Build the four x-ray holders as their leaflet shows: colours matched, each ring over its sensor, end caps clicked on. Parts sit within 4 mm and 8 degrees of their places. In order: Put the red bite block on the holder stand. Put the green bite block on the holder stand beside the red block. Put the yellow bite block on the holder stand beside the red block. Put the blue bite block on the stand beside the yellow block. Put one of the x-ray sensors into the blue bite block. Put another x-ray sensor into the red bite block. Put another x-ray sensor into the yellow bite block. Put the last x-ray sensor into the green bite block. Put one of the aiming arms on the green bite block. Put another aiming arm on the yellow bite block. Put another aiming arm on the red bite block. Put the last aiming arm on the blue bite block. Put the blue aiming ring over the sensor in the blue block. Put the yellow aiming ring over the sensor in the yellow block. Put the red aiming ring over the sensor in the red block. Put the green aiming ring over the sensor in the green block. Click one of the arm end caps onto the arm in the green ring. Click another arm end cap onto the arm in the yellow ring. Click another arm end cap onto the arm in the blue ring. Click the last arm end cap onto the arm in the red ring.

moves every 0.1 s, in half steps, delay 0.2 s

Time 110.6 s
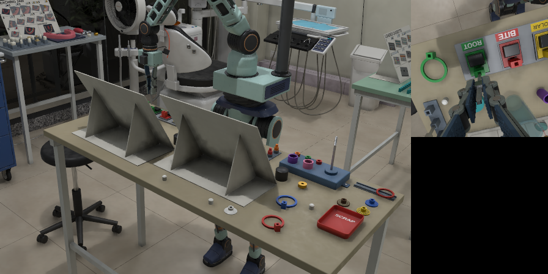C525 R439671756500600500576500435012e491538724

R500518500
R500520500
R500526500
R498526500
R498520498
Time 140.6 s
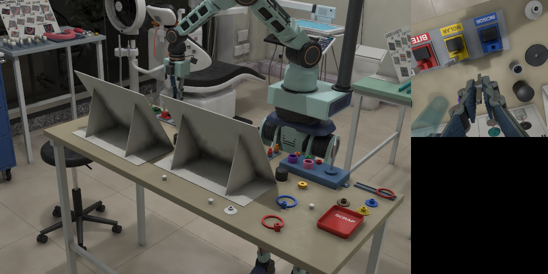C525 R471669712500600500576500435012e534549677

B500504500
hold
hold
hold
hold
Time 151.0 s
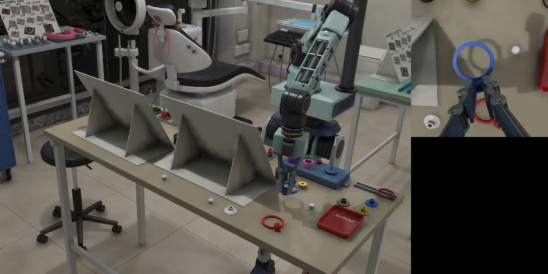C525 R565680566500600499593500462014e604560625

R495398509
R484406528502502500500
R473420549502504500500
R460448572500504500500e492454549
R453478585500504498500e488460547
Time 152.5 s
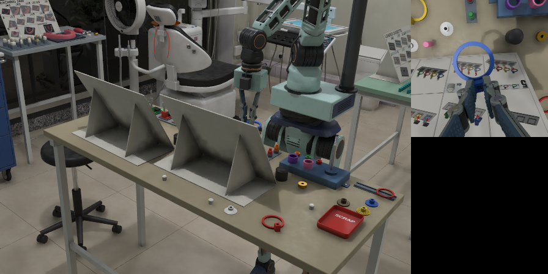C525 R535650619500600499588499452014e594530660

R450506592502506500500
R447506594502506500500
R448506592502506500500
R450504590502506502500
R450504590502506502500
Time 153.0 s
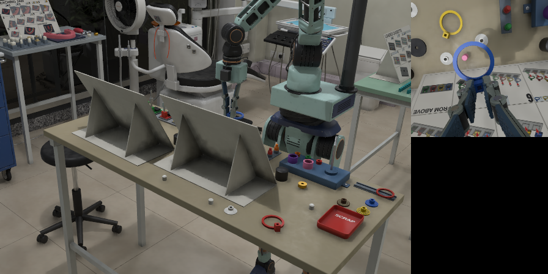C525 R521652645501600499585499447014e587527667

R450506590500506500500
R447508594500506500500e458510499
R450506592502506500500
R450504592502506502500
R450506590502506502500
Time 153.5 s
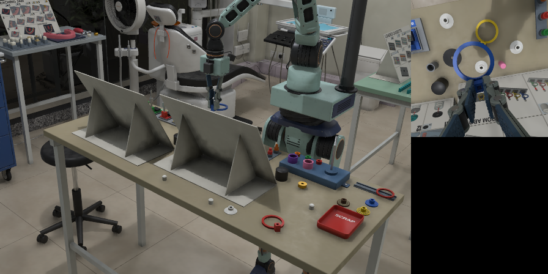C525 R507653671501600499582499442014e576528669

R450506590502506500500
R450506592502506500500e440524508
R448508592e438526512
R450512588500504502500e437528516
R460520574500506502500e443526517
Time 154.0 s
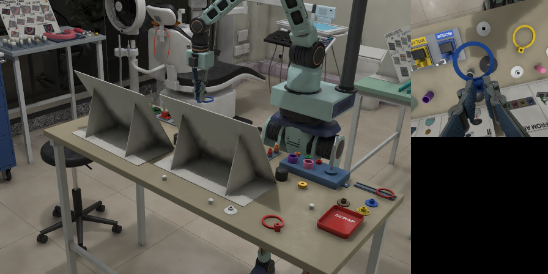C525 R493655696501600500578499438014e561533672

R470526557e454524516
R481526534502502502500e468520510
R492520513e484512502
R498510502e494504499
R500504500e498502500
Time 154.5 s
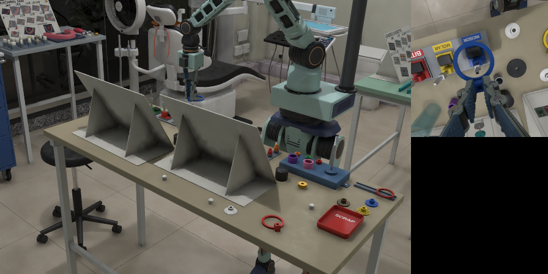C525 R484661712500600499576499435014e546540676

hold
hold
R509502509
R516506518
R512508516
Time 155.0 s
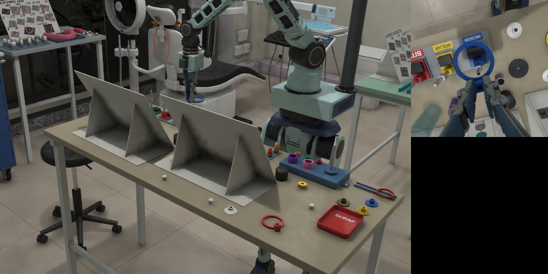C525 R484662712500600500576500435014e546541676

R503510504
R500514498
R500516500
R500522502
R500530500500500500500
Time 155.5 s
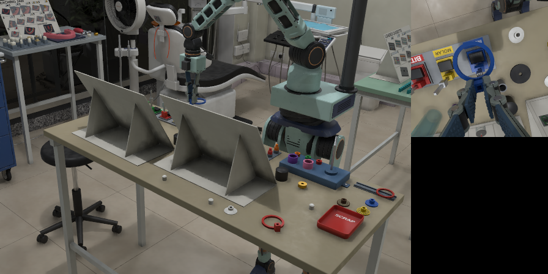C525 R486665714500600500576500435014e545541677

R500532500
R502528500
R502522500
R500516500
R498508500
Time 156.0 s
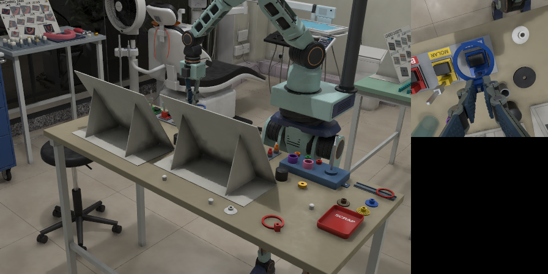C525 R486673714500600500576500435014e541544678

hold
hold
R500502500500500500514
R500502500500500500512
hold
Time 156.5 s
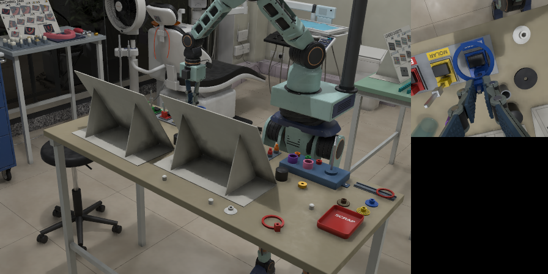C525 R486674714500600500576500435014e540545678

hold
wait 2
R500486500
R500470498
R502450498
R507442493500502500504
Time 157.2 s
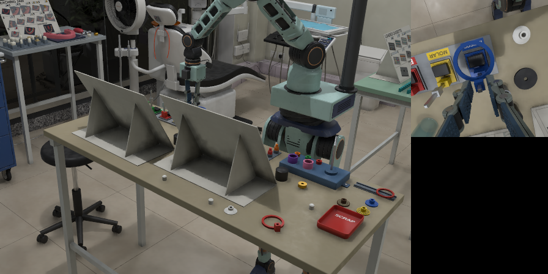C525 R486673714500600500576500435026e540545678

R521460475500510500500
R540490455500518498500e540482471
R554510438500524498500e543486461
R566518426500528498500
R568520424500530500500
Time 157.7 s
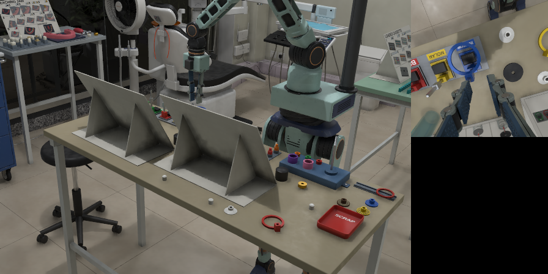C525 R491663709500600500572500430030e550538675

R569522422500530500500
R569524422500528498500
R566530426500528498500e541498463
R559546433498526500500e521510460
R549562446498522500500e497520463
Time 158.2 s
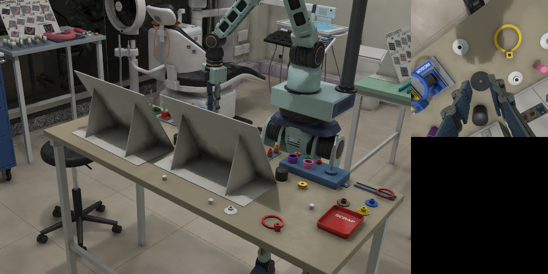C525 R509669688500600500550500413030e565534666

R531568466500514500500e471526472
R517564480500508500500e458528482
R507546491e462522495
R504528499e476514501
R502512500
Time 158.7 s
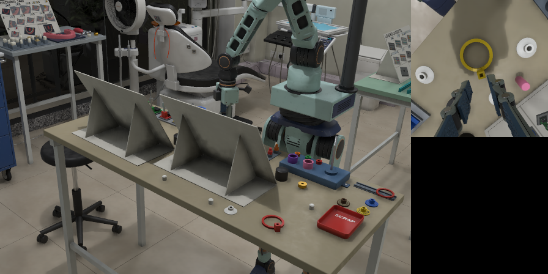C525 R521685675500600501534501406030e563539657

hold
hold
hold
hold
R500508500
R500516500500498498500
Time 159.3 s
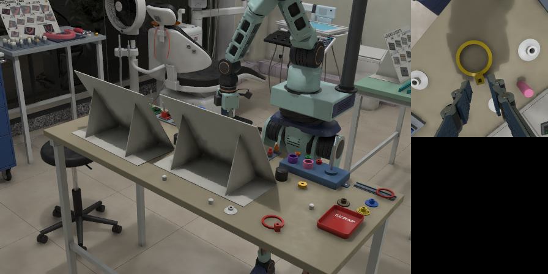C525 R521688675500600500534500406030e559541657

R502524500
R502528502500498500500
R500524500
R500514500
R500506500
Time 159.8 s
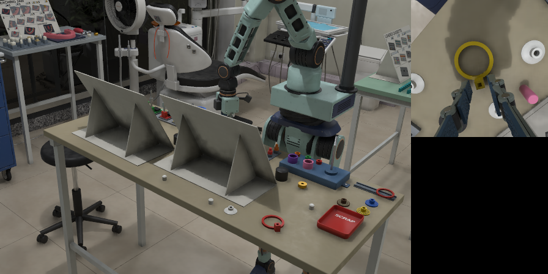C525 R522693675500600500535500406030e555544657

hold
hold
R500500500500500500477
hold
hold
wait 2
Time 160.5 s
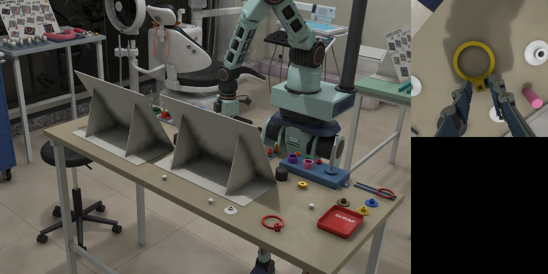C525 R522695675500600500535500406030e553545657

hold
hold
hold
hold
hold
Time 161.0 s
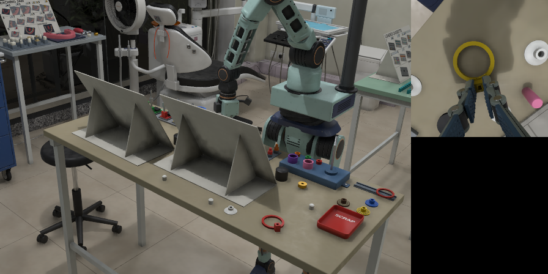C525 R522695675500600500535500406014e553545657

R500486500
R500466500
R500438500
R496416503
R484406516500496500500
R468408530500490498500e549466527
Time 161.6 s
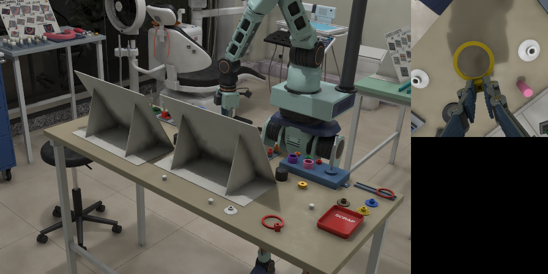C525 R521685675500600500535500406014e560540658

R449430548500486498500e509486523
R433452562502482498500e475500521
R424470573502480500500e451510520
R420480576500480500500e441518521
R422484573500478500500e438522524
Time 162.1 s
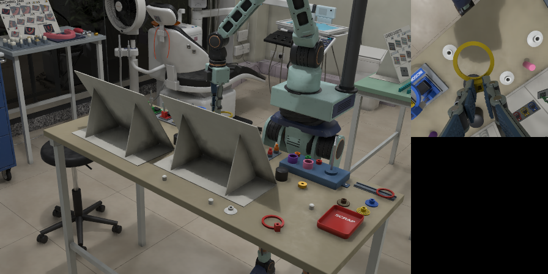C525 R509666687501600500546500411014e568533665

R422484575502478502500e438522526
R420484574500478502500e438524530
R422486575500480502500
R422486573500480502500
R424488571500480502500
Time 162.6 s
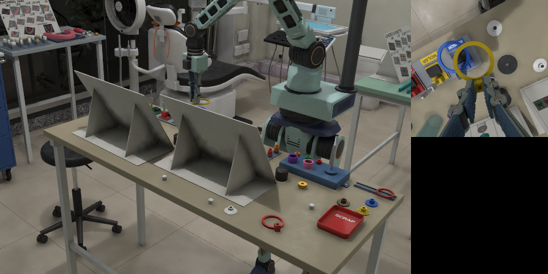C525 R487661708501600499563499423014e550539672

R433496564502480502500
R447504550502484502500
R466510530500492502500e470526514
R482514516500496502500
R493510505
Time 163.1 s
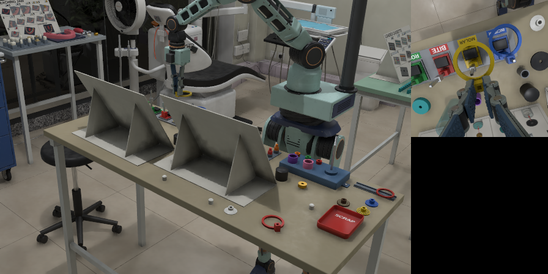C525 R469660724501600500575499434014e535548683

R500504502
hold
hold
R509502509
R516506516
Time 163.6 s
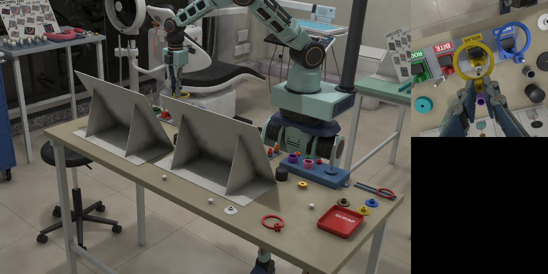C525 R468662725500600500576500435014e533550683

R510508513
R503510504
R500514500
R500518500
R500524500
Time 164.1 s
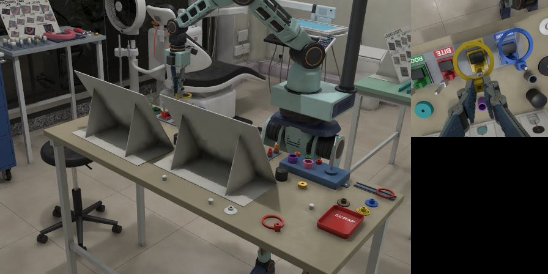C525 R470664728500600500576500435014e533550685

R500530500500498500500
R500530500
R500526500
R500520500
R500516500
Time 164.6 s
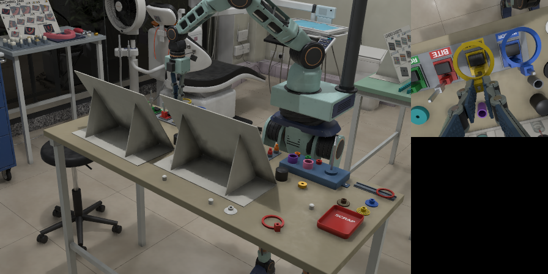C525 R470671728500600500577499436014e530553685

R500510500
hold
hold
R500502500500500500515
R500502500500500500512
hold
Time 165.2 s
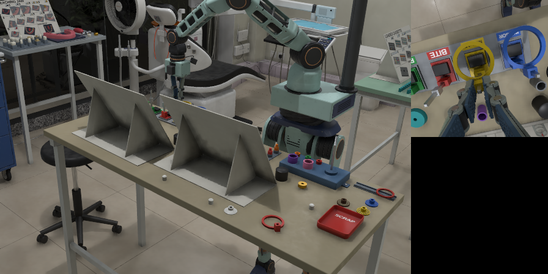C525 R470674728500600500577500436014e529554686

hold
hold
hold
R500484500
R500464500
R503438494
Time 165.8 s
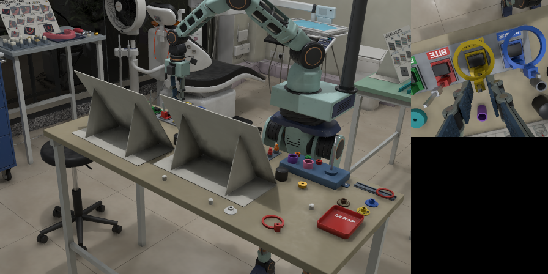C525 R470674728500600500577500436026e529555686

R506418483500498500504e539462483
R520424454500494500500
R534446426500490498500
R542464409500488498500
R543472401500488498500
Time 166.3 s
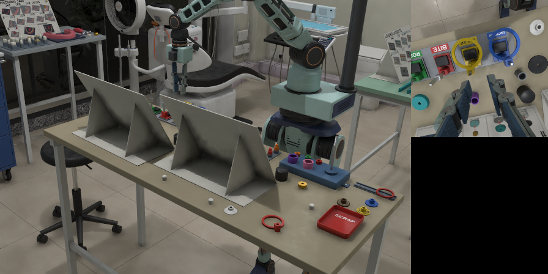C525 R473656721499600500579500438030e538546682

R543476401500488498500
R543478403500486498500e564472470
R543478401498486500500e564474476
R543476401498486500500
R545476403500486498500
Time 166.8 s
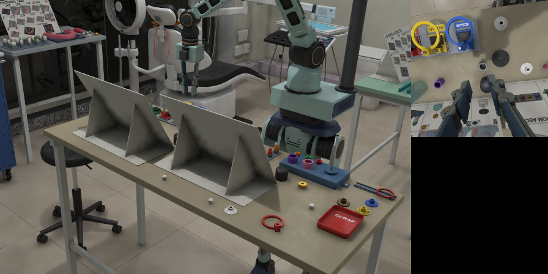C525 R485649694500600501586501448030e556535673

R543478403500488498500
R543478401498488498500
R543476401498486498500
R543476401498486498500
R543476401500488498500e538494491
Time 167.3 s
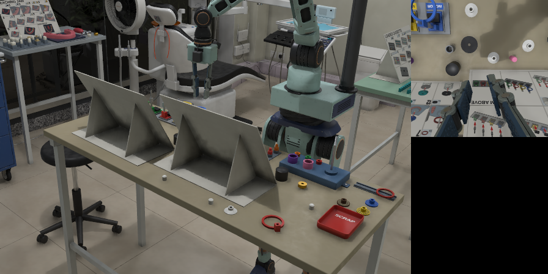C525 R497642667500600500591500459030e572529671

R543476403500488500500e534496488
R543476401498486500500e530498490
R543478405498486498500
R543478403498488498500
R543476401500488500500
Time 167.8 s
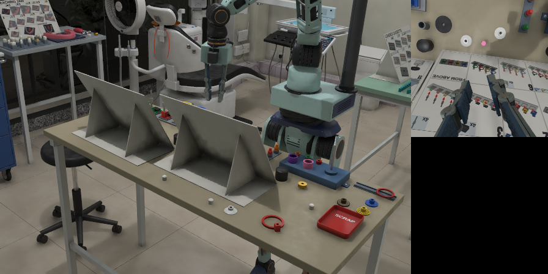C525 R510635640500600500596500471030e582527669

R543476401500486500500
R543478403498486500500
R543478401498488500500
R543476403500488500500
R543476401498486498500e512520457
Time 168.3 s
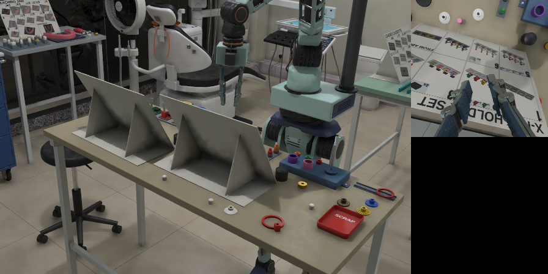C525 R522629613500600500599500483030e587529663

R543476401498486498500
R543478401498486500500
R543482399498486500500
R543488399500488500500
R541508404500488500500
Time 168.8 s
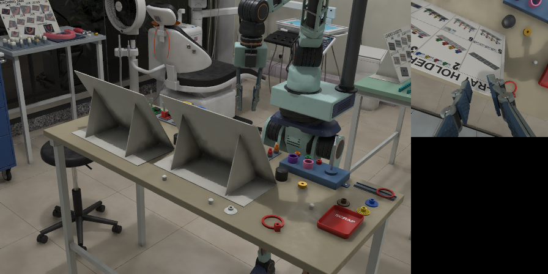C525 R534622586500600500600500496030e590534652

R540532408498488500500
R535560420498490500500
R529578433498490500500e506550450
R523590445498492500500e506552454
R521594450498494500500e503552458
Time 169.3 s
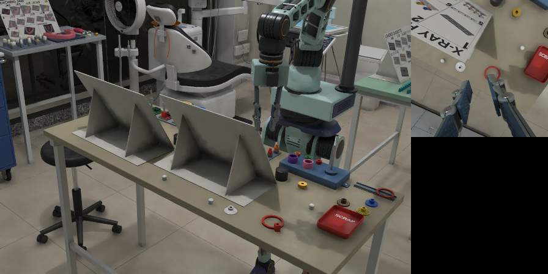C525 R545631561500600501600500507030e590547636

R519596450498494500500
R521596450498492500500
R521598450498492502500
R520596452496494501500
R520598454498494500500
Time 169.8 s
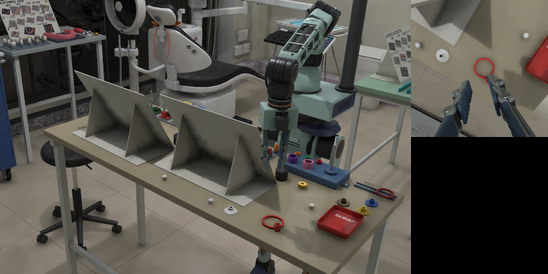C525 R551657547501600501599499514030e589564623

R516600458498494500500
R510590469
R509574481
R503552490
R501534496
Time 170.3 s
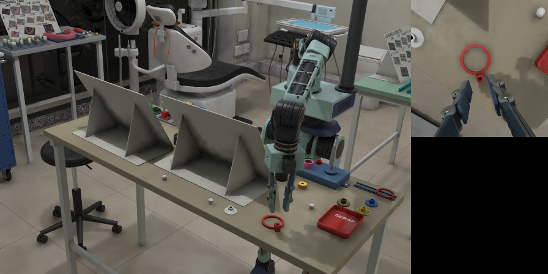C525 R556682537500600501598499518030e587585614

R498512498498498500500
R500502500
hold
R500500500
R500502500
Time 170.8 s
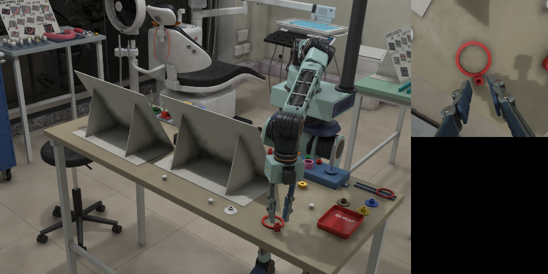C525 R556688536501600500598500519030e586590613

R498508502
R498514502
R498524500
R500530500
R500526502
R500514500
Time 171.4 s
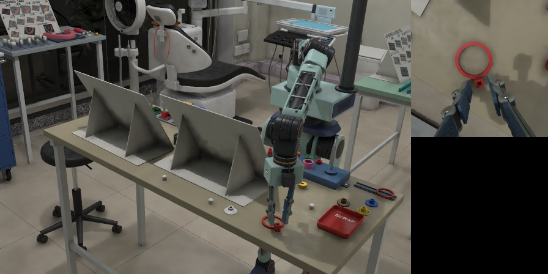C525 R556691536501600500598500519030e586591613

R500506500
hold
R500500500500500500477
R500500500
hold
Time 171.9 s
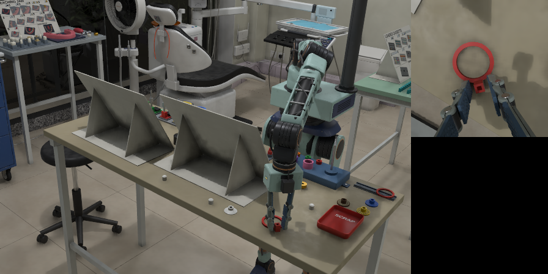C525 R556695536501600500598500519030e586594612

hold
hold
hold
hold
hold
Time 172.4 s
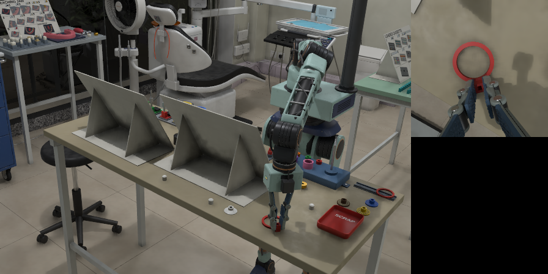C525 R556695536500600500598500519014e586594612

R500486500e510496499
R500466500e512484502
R500436500e507462509
R498410504
R497398510502502500500
R494396513
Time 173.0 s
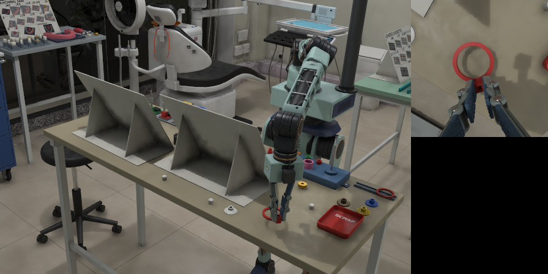C525 R556685536500600499598500519014e587589613

R489394521502504500500
R486394528
R483398534502504500500
R481400536502506500500
R481400536
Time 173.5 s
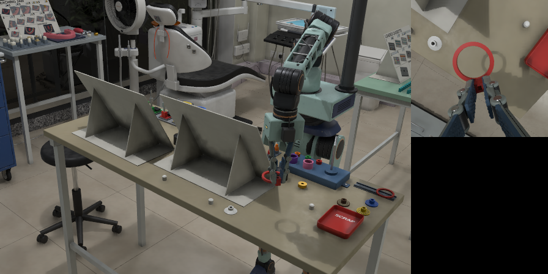C525 R553656541500600500599500517014e588571619

R481400538500504498500e502452533
R478404542500506500500
R478410548502506500500
R470426563502508500500
R460444577502510500500
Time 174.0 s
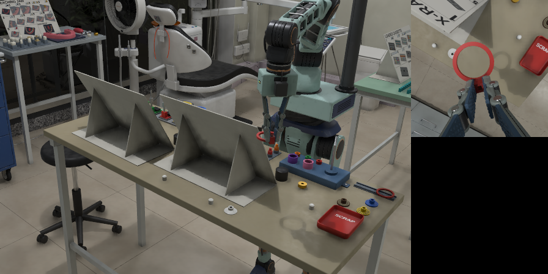C525 R548629552500600499599500512014e589555629

R454472591502512498500
R451498595502512498500
R452516593502512500500
R451520595502512500500
R453522595500512500500e499470540
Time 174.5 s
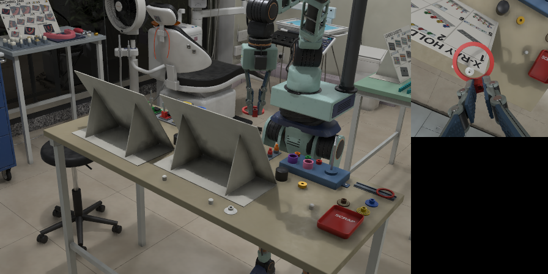C525 R536620575500600500600500502014e588541643

R451522597500512500500e499474538
R454522593502512500500
R453522597502512500500
R451522597502512500500
R451522597502512500500
